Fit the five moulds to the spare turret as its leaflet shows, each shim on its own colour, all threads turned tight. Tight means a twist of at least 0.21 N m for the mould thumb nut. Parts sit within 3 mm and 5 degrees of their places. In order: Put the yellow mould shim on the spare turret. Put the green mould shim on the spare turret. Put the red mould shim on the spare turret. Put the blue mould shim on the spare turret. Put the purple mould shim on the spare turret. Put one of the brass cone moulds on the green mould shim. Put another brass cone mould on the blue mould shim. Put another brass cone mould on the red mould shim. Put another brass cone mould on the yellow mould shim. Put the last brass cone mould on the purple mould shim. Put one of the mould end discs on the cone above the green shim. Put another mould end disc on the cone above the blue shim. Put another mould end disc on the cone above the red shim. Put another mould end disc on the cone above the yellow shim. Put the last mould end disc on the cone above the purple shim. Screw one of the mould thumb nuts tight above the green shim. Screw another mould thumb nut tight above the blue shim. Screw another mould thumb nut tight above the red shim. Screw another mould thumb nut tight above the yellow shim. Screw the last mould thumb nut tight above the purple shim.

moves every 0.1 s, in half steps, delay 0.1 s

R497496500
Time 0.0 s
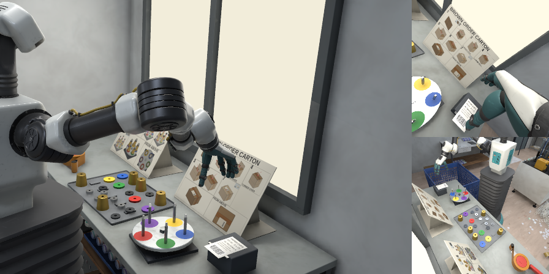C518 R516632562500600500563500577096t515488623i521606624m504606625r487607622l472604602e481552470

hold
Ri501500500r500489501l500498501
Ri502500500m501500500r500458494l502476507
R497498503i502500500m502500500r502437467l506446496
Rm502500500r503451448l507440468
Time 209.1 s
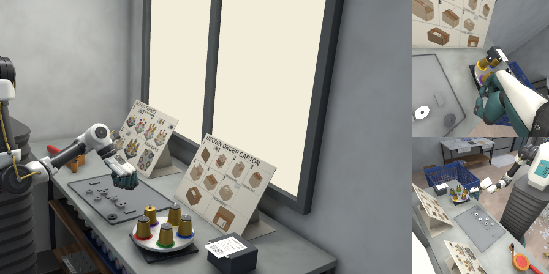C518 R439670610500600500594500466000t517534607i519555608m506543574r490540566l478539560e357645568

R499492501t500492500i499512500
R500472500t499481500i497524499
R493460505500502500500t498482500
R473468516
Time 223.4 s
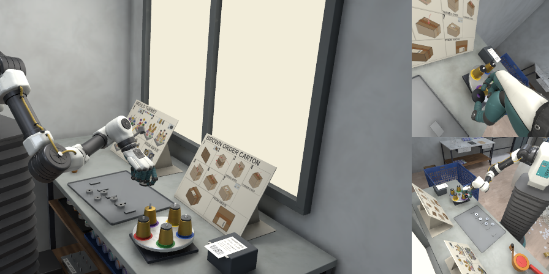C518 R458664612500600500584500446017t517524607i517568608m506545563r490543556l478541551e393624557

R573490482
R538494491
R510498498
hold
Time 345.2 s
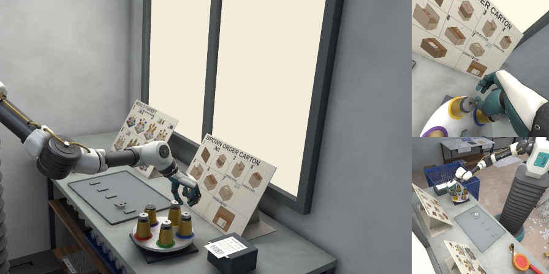C518 R491670592500600500594500535019t511537621i524571625m506571625r490543556l478542551e405610533

R473500530t497481503
R488498537t503485502
R505496537t507492501
R517496529t510498501
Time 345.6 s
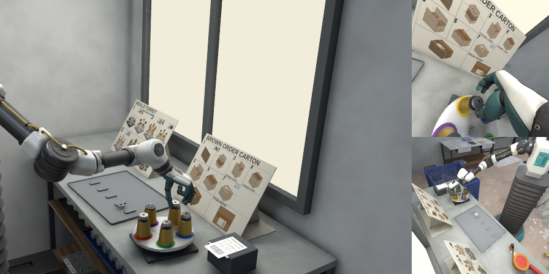C518 R488670597500600500594500535041t504515624i524571625m506571625r490543556l478542551e404613534

R526498516t510505501
R530498503t509511500
R528496487t505516500
R523496475t500520499
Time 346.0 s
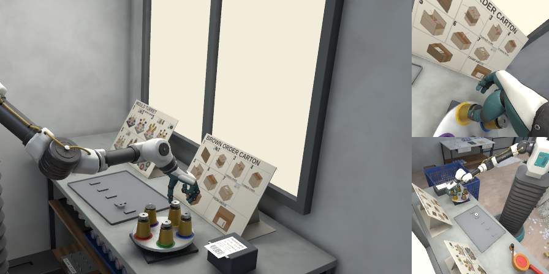C518 R492670600499600500594501535050t520507625i524571625m506572625r490543556l478542551e404616543

R514496464t496521498
R499498459t492518498
R487498464t487517498
R479498473t483515499
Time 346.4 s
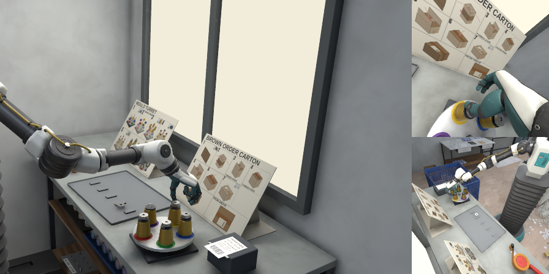C518 R492670596499600501594500534032t536524623i524571625m506572625r490543556l478542551e405613537

R475496486t479510499
R476496497t476504500
R484496499t475499500
Rt476495500
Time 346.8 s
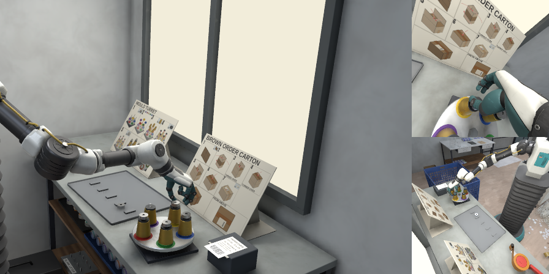C518 R488670597500600501594500535021t528535622i524571625m506572625r490543556l478542551e404612533

Rt475492500
Rt473491499
Rt473494498
Rt478501497
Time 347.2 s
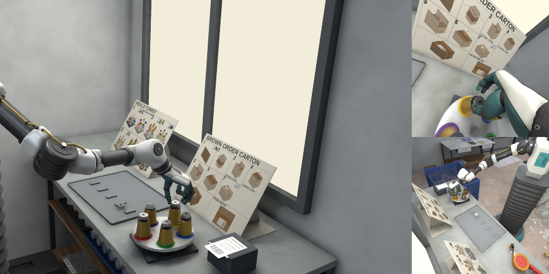C518 R487670596500600500594500534036t510520624i524571625m506572625r490543556l478542551e404612533

R501490501t492503498
R491476516t512499502r500498503l501498502
R487464521t516499503r500497504l500499503
R491464513t516499502r500500505l501498505
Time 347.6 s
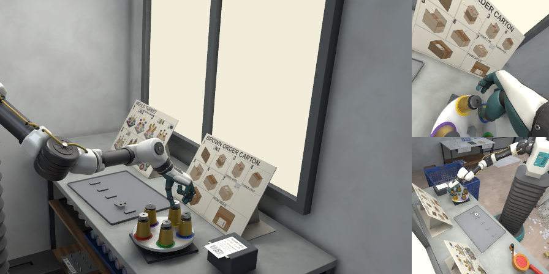C518 R487667597500600500594500535034t507522623i524571625m506572625r490541558l478541553e405610532

R493474496t509500501r500499504
R490484481r500500502l500500503
R487498475t501500500r500500502l500500502
R491510484r500500502
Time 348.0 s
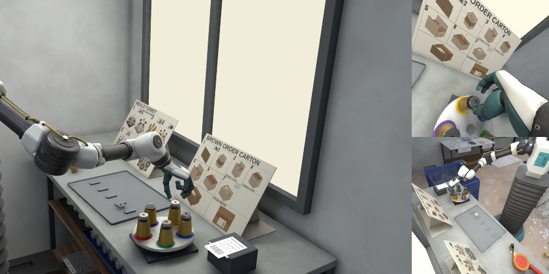C518 R486664595500600500594500535034t515522624i524571625m506572625r490541562l478540557e407604527

R494520495r500500502l500500502
R496520502r500500502
R497516503r500500502l501500501
hold
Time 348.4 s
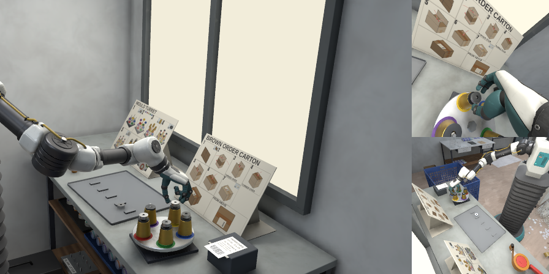C518 R485668594500600500594500535034t515522624i524571625m506572625r490541565l478540559e406606528

R497500500
Rl500499500
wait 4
R500494500
hold
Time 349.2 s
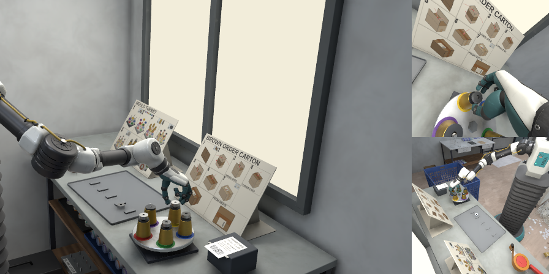C518 R485669594500600500594500535034t515522624i524571625m506572625r490541566l479539559e405608528

hold
hold
R509502505
R518506510
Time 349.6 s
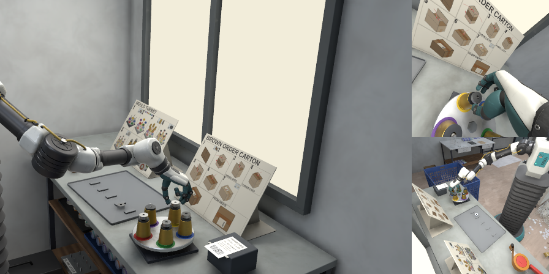C518 R486669594500600500594500535034t515522624i524571625m506571625r490541566l479539559e405608528

R513506522
R507502531
R510500531t502506500
R521498524t503509500
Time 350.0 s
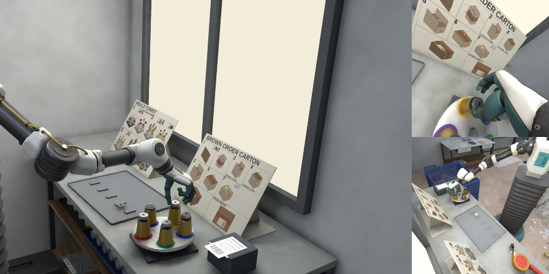C518 R488670598499600500594501535041t513515625i524571625m506572625r490541566l479539559e404613535

R528498511t502512499
R530498497t499514499
R526498480t496512498
R517496467t494508499
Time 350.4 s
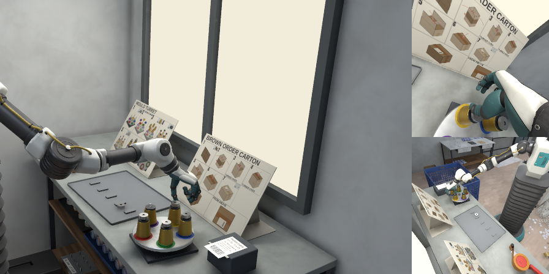C518 R494670600500600500594500535030t521527624i524571625m506572625r490541566l479539559e405615544

R504496460t493503499
R488496462t493498500
R475496474t494494501
R466496491t497492501
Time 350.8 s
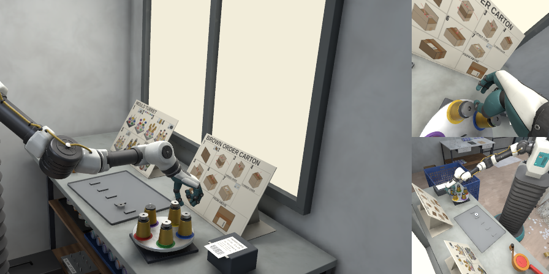C518 R494670593500600500594500535025t512532623i524571625m506572625r490541566l479539559e405612536

R465498506t499491502
R468498520t502490502
R476498532t505491502
R487496542t508494501
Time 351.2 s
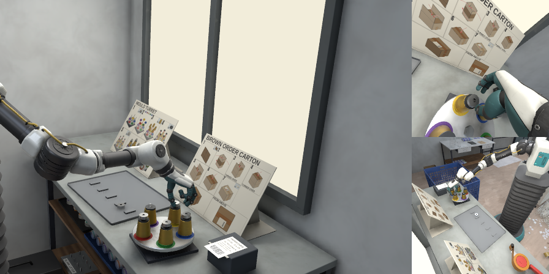C518 R489670594500600500594500535034t507522624i524571625m506572625r490541566l479539559e405611533

R506496541t510499501
R522496533t509504500
R532496515t506507499
R535496497t502509499
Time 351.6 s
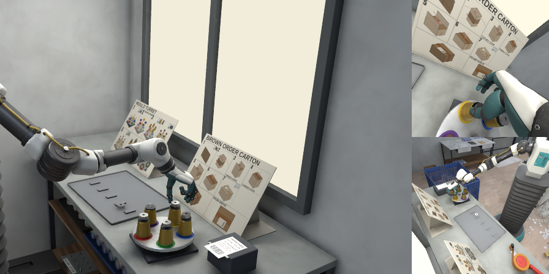C518 R491670601500600500594500535039t519517625i524571625m506572625r490541566l479539559e404616543

R529498477t500507499
R518496462t496506499
R503496455t494504500
R485496460t493499500
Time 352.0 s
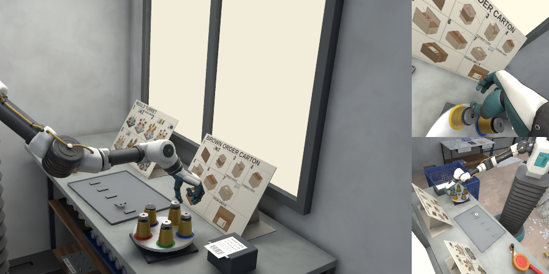C518 R496670597500600500594500535029t521527623i524571625m506572625r490541566l479539559e405615544

R470498470t493495501
R458498484t494492501
R455498505t497490502
R462496522t499491501
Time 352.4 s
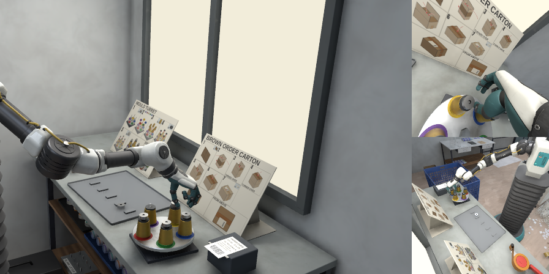C518 R490670592500600500594500535032t511525624i524571625m506572625r490541566l479539559e405610532

R478496537t502494501
R494496543t504498501
R511498539
R524496530t505505500
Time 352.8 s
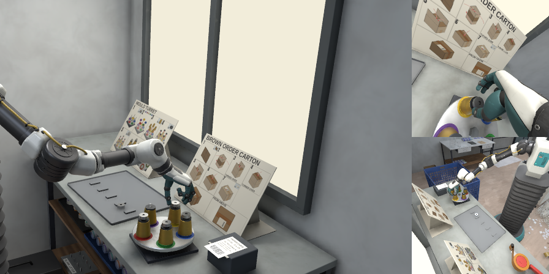C518 R488670599500600500594500535041t513515625i524571625m506572625r490541566l479539559e403615538

R533498511t503507499
R535496494t501509499
R527496476t498508499
R519496461t495507499
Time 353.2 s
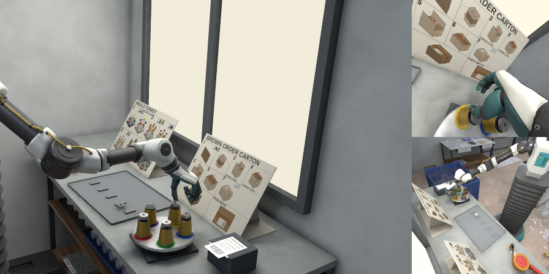C518 R494670600499600501594500535037t523519625i524571625m506572625r490541566l479539559e405616545

R506496452t491507499
R492496449t490505499
R475496459t485500500
R461500478t486493501
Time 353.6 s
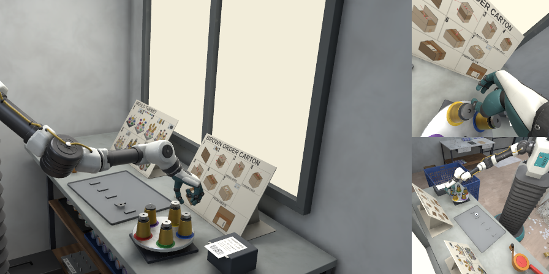C518 R494670593500600500594500535022t518534622i524571625m506572625r490541566l479539559e405611536

R456498504t490489502
R459496519t495491501
R468494517t502495501
R476496506500494500500t506498501
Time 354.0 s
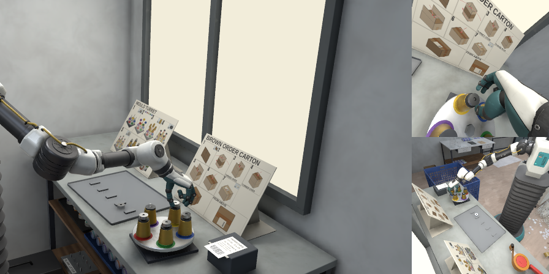C518 R487670594500600500594500535034t508522624i524571625m506572625r490541566l479539559e404610531

R487496496500472500500t506500500
R493498496500448500500t504501500
R497496497500434500500
R499496499500434500500
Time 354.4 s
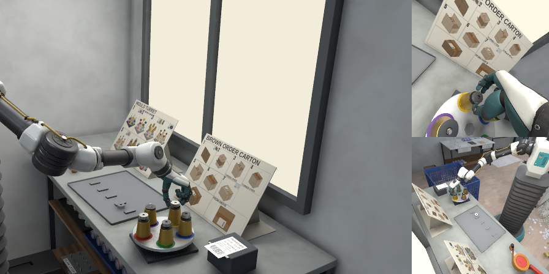C518 R485670594500600500583500556034t514522624i524571625m506572625r490541566l479539559e406606527

R499494501500438500500
R497494503500440500500
R496494502500440500500
R497496500500438500500
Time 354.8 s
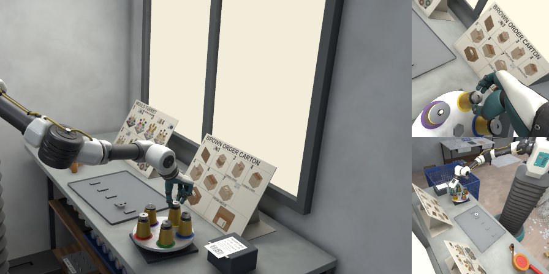C518 R486670594500600500554500584034t515522624i524571625m506572625r490541566l479539559e409601529

R496496502500436500500
R495496503500450500500
R492496503500472500500
hold
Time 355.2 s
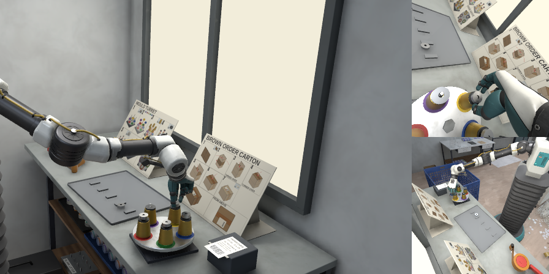C518 R486670594500600500519500598034t515522624i524571625m506572625r490541566l479539559e412603541

hold
hold
hold
hold
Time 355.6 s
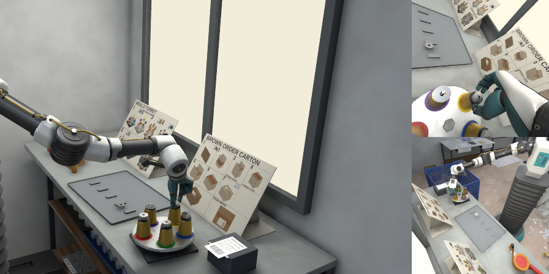C518 R486670594500600500518500598034t515522624i524571625m506572625r490541566l479539559e411603541

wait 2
Rt500507500i500494500m500493500
Rt501504499i499499500m500498499
Rt501516496i499494498m500493497r500500498l500501498
Rt500499500i500496500m500495500r500499500l501500500
Rt500497501i500501501m500498501r500500501
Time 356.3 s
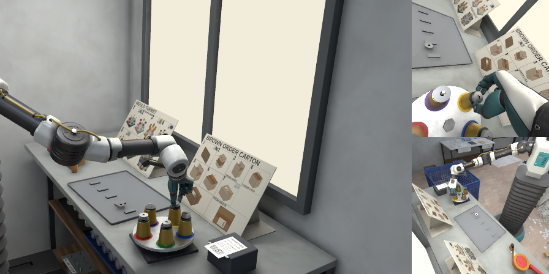C518 R486670594500600500518500598023t515528623i523567624m506566624r490541565l478539558e411603541

Rt501508499i499498500m500499500r500500501
Rt502523493i499492497m500493496r500500497l500501498
Rt502524492i499490497m500491496l500500497
Rt503524492i499490497m500490496r500500497l501500497
